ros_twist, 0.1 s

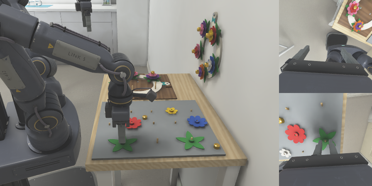R 279 -357 40, 0 0 -100, -31 -95 0, 23. L 298 278 252, 0 0 -100, 0 -100 0, 110. Base. Camera 127 -875 473, 33 82 -47, 93 -37 1

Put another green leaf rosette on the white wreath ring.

right_twist: {linear: {x: 0.002, y: 0.000, z: -0.045}, angular: {x: 0.00, y: 0.00, z: 0.00}}
right_gripper: {position: 0.023}
left_twist: {linear: {x: 0.000, y: 0.000, z: 0.000}, angular: {x: 0.00, y: 0.00, z: 0.00}}
left_gripper: {position: 0.110}
cmd_vel: {linear: {x: 0.000, y: 0.000}, angular: {z: 0.00}}
